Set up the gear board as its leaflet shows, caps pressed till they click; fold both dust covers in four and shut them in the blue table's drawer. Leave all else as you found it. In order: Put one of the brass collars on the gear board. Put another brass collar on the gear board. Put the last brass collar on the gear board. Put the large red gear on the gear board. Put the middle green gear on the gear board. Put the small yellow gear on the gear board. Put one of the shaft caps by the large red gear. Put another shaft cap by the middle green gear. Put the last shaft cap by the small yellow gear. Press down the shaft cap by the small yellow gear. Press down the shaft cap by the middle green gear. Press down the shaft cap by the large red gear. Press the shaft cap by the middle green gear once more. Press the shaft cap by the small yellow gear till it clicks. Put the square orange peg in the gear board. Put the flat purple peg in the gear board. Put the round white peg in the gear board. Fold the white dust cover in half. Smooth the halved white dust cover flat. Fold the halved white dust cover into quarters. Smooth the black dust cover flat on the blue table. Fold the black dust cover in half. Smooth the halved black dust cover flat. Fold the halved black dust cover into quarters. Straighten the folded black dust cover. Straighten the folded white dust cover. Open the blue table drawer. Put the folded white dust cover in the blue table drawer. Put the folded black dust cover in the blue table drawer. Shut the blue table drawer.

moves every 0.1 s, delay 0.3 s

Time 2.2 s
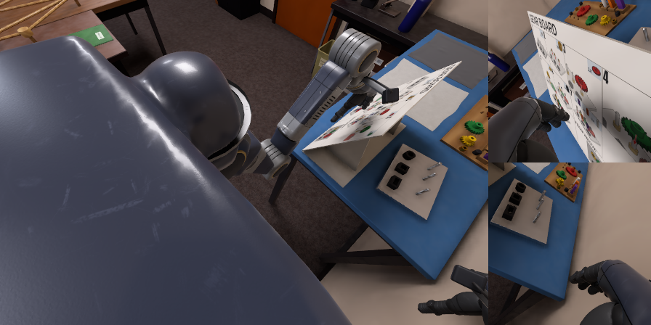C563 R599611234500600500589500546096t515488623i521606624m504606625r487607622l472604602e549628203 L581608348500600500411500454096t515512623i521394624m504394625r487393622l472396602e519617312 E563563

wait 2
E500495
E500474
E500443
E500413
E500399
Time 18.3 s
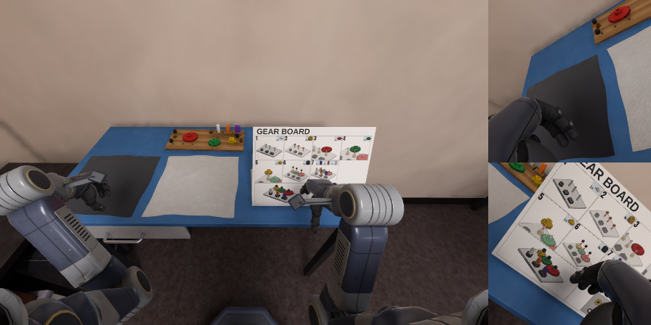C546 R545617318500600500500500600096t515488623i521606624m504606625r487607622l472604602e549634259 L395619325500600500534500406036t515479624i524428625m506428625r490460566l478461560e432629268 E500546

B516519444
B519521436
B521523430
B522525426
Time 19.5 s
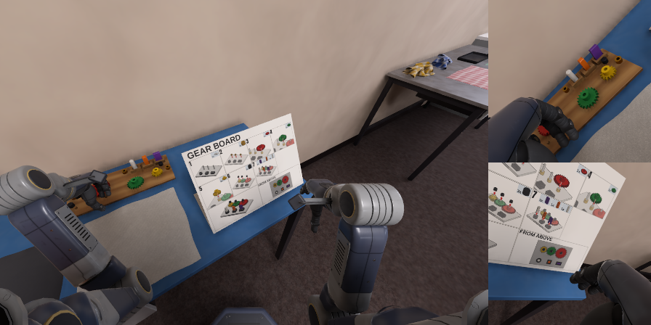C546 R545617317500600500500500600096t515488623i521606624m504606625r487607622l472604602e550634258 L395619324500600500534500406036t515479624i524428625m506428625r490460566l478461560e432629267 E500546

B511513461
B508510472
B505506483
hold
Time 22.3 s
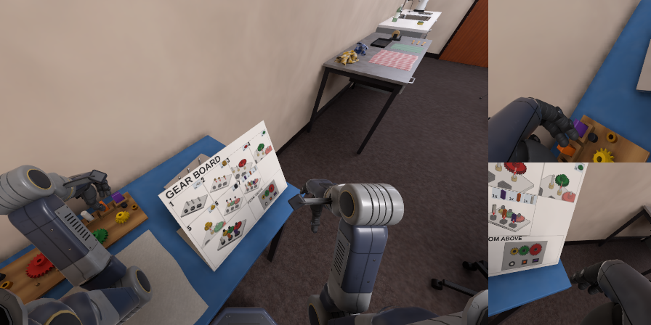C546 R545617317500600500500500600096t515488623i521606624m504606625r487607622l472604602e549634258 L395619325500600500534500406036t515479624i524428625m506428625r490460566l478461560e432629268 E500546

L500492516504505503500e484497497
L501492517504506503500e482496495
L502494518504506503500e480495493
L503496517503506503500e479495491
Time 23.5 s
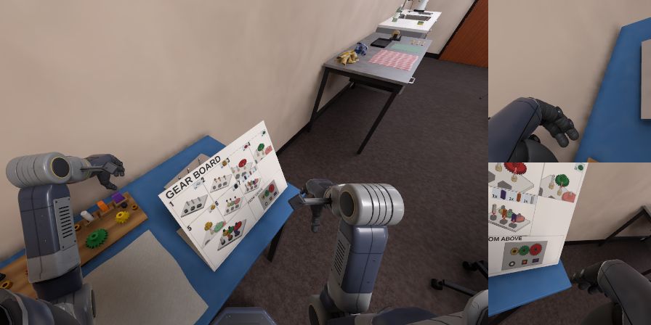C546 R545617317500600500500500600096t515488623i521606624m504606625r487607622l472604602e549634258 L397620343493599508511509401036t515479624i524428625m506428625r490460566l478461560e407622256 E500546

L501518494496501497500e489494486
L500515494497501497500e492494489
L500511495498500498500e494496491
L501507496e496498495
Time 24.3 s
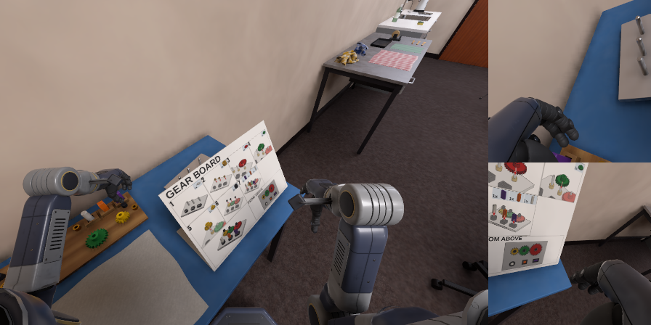C546 R545617317500600500500500600096t515488623i521606624m504606625r487607622l472604602e549634258 L397633340500600500509500400036t515479624i524428625m506428625r490460566l478461560e400619246 E500546

L501506499500498500500t500499500i500501500m500501500
L500514500500495500500
L500524500500491500500
L500531500500489500500
L501527500500491500500
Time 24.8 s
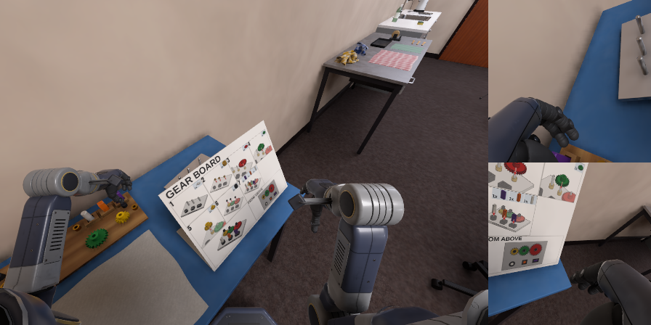C546 R545617317500600500500500600096t515488623i521606624m504606625r487607622l472604602e549634258 L397635340500600500511500401035t515478624i524428625m506428625r490460566l478461560e402620245 E500546

L501517499500494501500
L500508499500497501500
hold
L501499499
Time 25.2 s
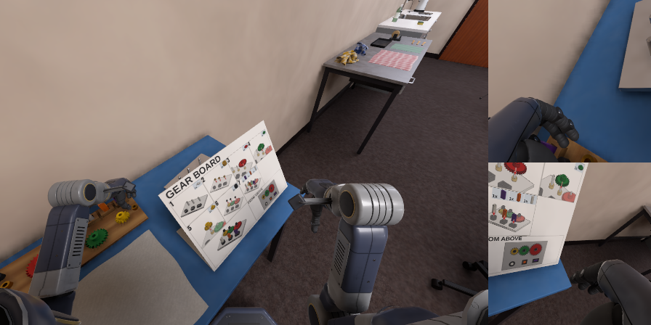C546 R545617317500600500500500600096t515488623i521606624m504606625r487607622l472604602e549634258 L397646340500600500524500403034t515478624i524429625m506429625r490460566l478461560e409625243 E500546

hold
hold
L501501499
L501503499
L501506498
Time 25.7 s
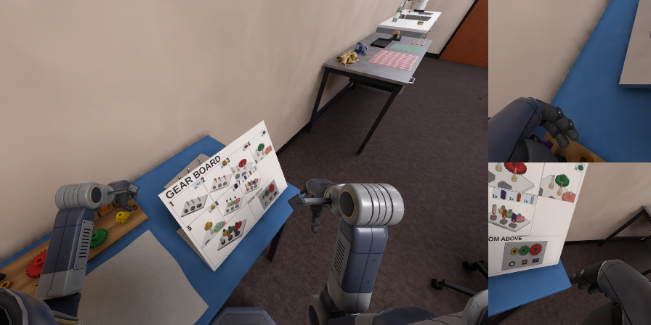C546 R545617317500600500500500600096t515488623i521606624m504606625r487607622l472604602e549634258 L397648340500600500526500403034t515478624i524429625m506429625r490460566l478461560e409626243 E500546

L501508498
L501509499
L502509499
L501506498
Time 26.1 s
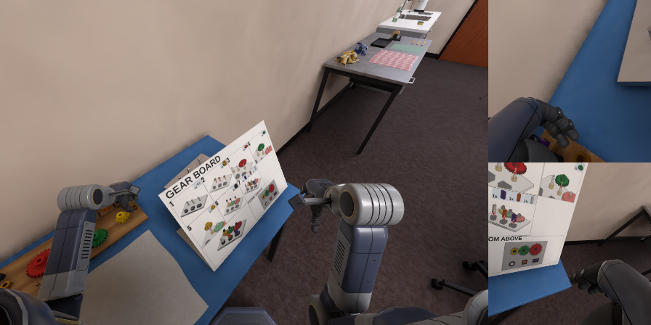C546 R545617317500600500500500600096t515488623i521606624m504606625r487607622l472604602e549634258 L397651340500600500526500403034t515478624i524429625m506429625r490460566l478461560e411627243 E500546

L500503498
L500501499
hold
hold
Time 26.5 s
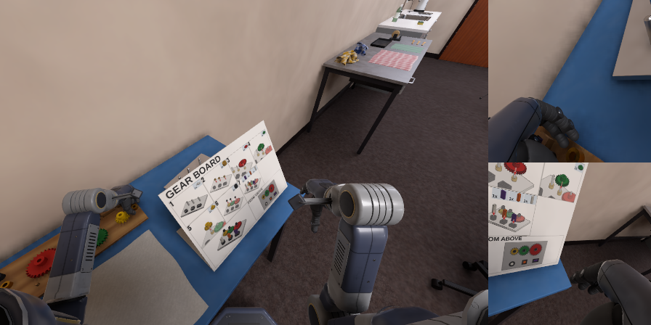C546 R545617317500600500500500600096t515488623i521606624m504606625r487607622l472604602e549634258 L397653340500600500526500403034t515478624i524429625m506429625r490460566l478461560e413628242 E500546

Lt500495500i500505500m500504500
hold
Lt500495500i500505500m500504500
Lt500495500i500505500m500504500
Lt500494499i500505500m500504500
Lt500494499i500505500m500504500
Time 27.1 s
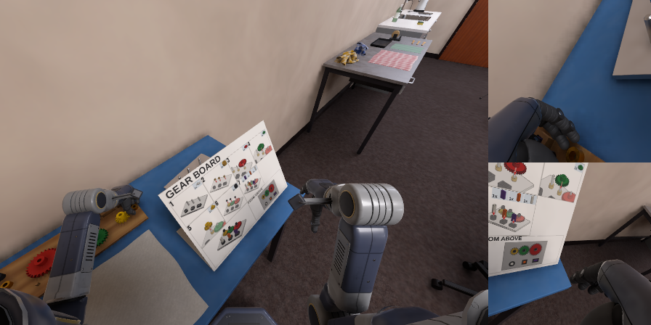C546 R545617317500600500500500600096t515488623i521606624m504606625r487607622l472604602e549634258 L397653340500600499526499403027t515475625i524433625m506432625r490460566l478461560e413628242 E500546

L501501500501500500500t500495500i500505500m500504500
L501500499t500496500i500505500m500504500
Lt500496500i500505500m500504500
Lt500498499i499502499m500500499
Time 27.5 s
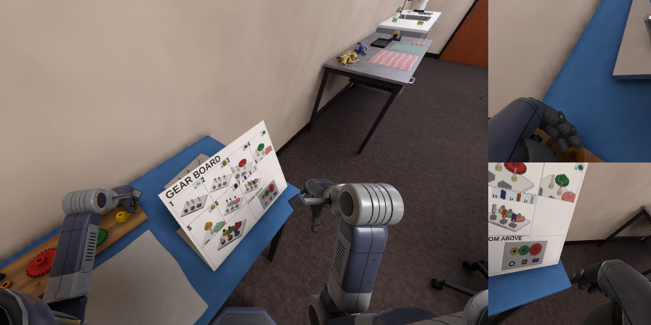C546 R545617317500600500500500600096t515488623i521606624m504606625r487607622l472604602e549634258 L397654340500600500526500403016t515470624i524439625m506437625r490460566l478461560e413628242 E500546

Lt501493498i499504499m500502499r500500499l501500499
Lt501487496i499506498m500505498r500500497l501500497
Lt502485496i499507498m500506498
Li498508497m500507497r500500497l501500497
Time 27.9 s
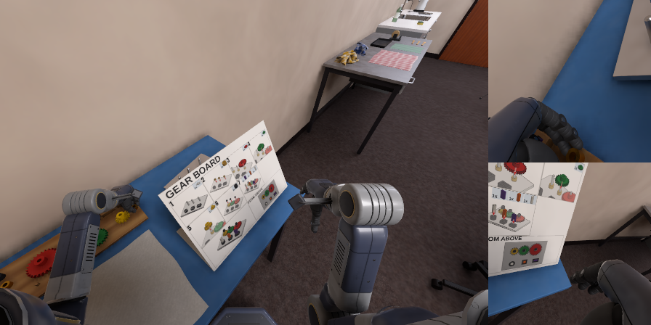C546 R545617317500600500500500600096t515488623i521606624m504606625r487607622l472604602e549634258 L397653340500600500526500403014t515469624i524441626m506439625r490460566l478461560e413628242 E500546

Lr500500497
Lm499507497l500500498
Lr500500497l500500498
L500498499
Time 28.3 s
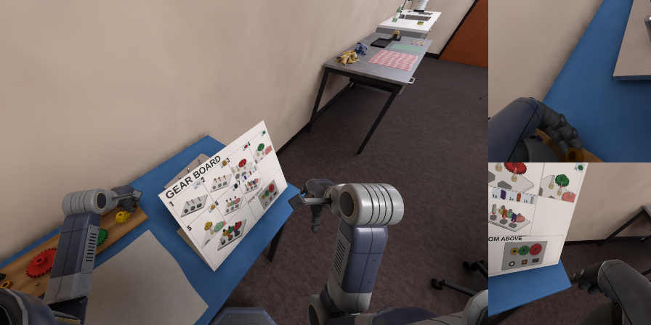C546 R545617317500600500500500600096t515488623i521606624m504606625r487607622l472604602e549634258 L397653340500600500526500403011t515467624i524442626m507440625r491460562l479461556e413628242 E500546

L500494499r500500497l500499498
L501486499e490495503
L502477500e486492505
L504472502m500506498r499499499l500499499
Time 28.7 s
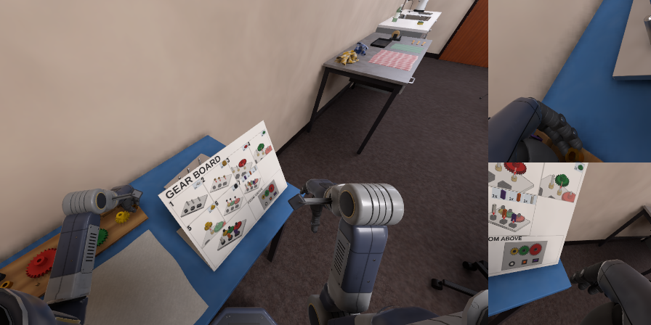C546 R545617317500600500500500600096t515488623i521606624m504606625r487607622l472604602e549634258 L397653340500600500526500403011t515467624i523442626m506440625r491460559l479461554e413627242 E500546

L508472506500502500500
L514477510500504500500
L520483514500506500500r500499499l500499499
L525488517500508499500
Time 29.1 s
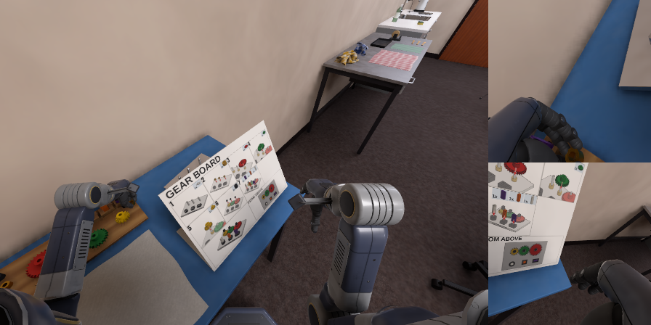C546 R545617317500600500500500600096t515488623i521606624m504606625r487607622l472604602e549634258 L398643341500600500526500403011t515467624i523442626m506440625r490460557l479459552e407624245 E500546

L526491518500508500500
L526493517500508500500t501486496r500498499
L526494517500509500500e494489519
L525495518500509500500e495489520
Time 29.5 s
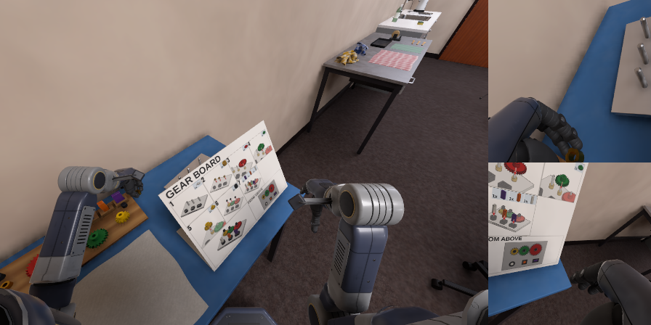C546 R545617317500600500500500600096t515488623i521606624m504606625r487607622l472604602e549634258 L407637348500600500516500401011t515467624i523442626m506440625r490459556l478458551e403620254 E500546

L526497518501509500500e498491520
L526498518501509500500
L525499518500509500500
L525499518500508500500
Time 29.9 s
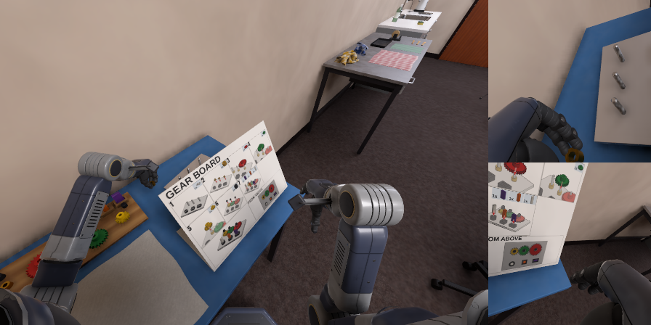C546 R545617317500600500500500600096t515488623i521606624m504606625r487607622l472604602e549634258 L418635356500600499503499400011t514467624i523442626m506440625r490457556l478458551e401615262 E500546

L524499517501508500500
L520499514501507499500
L513499509501505500500
L507499504
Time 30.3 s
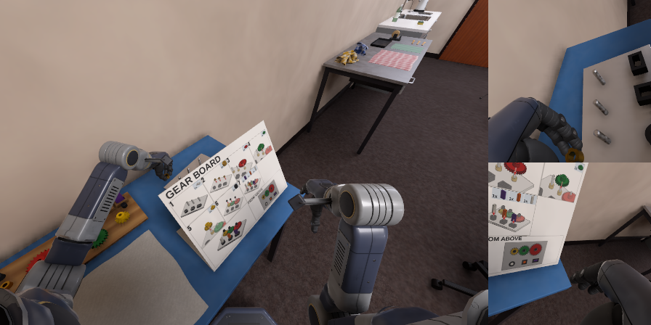C546 R545617317500600500500500600096t515488623i521606624m504606625r487607622l472604602e549634258 L429635364500600499489499401011t514467624i523442626m506440625r490457556l478458551e402612271 E500546

hold
L501499499
hold
hold
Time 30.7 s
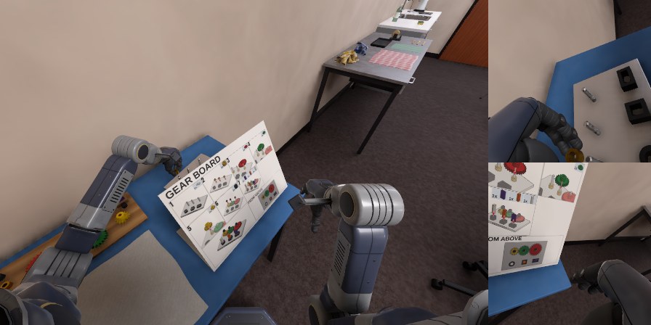C546 R545617317500600500500500600096t515488623i521606624m504606625r487607622l472604602e549634258 L434635368500600500483500401011t514467624i523442626m506440625r490457556l478458551e403611274 E500546

L501500499500498500500
L501501499500496500500
L501503499500492500500
L501504499500489500500
L502505499500487500500
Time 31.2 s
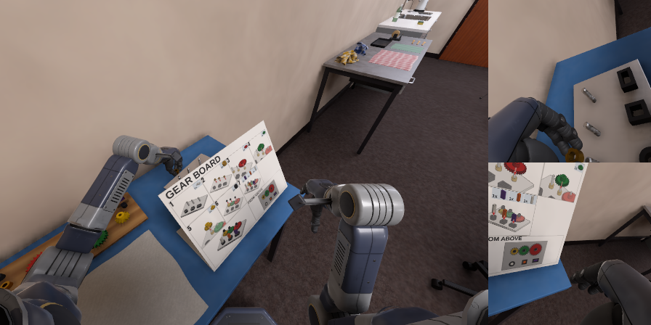C546 R545617317500600500500500600096t515488623i521606624m504606625r487607622l472604602e549634258 L434635368500600500486500401011t514467624i523442626m506440625r490457556l478458551e403611274 E500546

L503505498500486500500e505503502
L502505498500486500500
L501504499500487500500
L501503499500491500500
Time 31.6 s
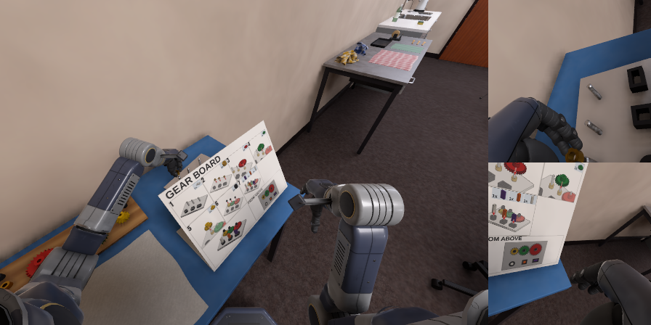C546 R545617317500600500500500600096t515488623i521606624m504606625r487607622l472604602e549634258 L434637368500600500503500400011t514467624i523442626m506440625r490457556l478458551e406613274 E500546

L501502499500494500500
hold
hold
hold
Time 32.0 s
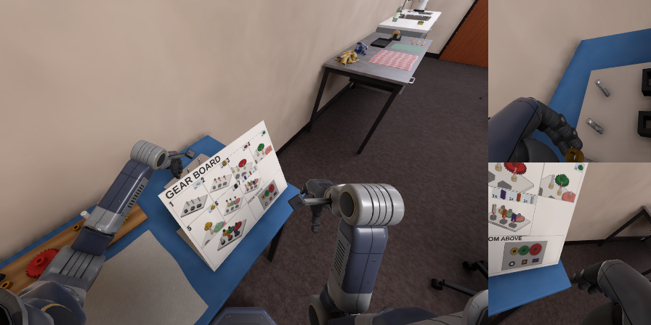C546 R545617317500600500500500600096t515488623i521606624m504606625r487607622l472604602e549634258 L435639368501600500519500402011t514467624i523442626m506440625r490457556l478458551e408614275 E500546

L501500499
L501501499
L501503499
L500504499500500501500
L500505499
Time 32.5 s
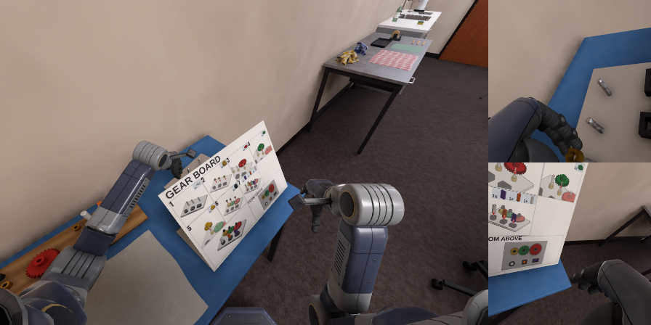C546 R545617317500600500500500600096t515488623i521606624m504606625r487607622l472604602e549634258 L435640368501600500521500402011t514467624i523442626m506440625r490457556l478458551e408615275 E500546

L501506499
L501506499
L501505499
L501503498
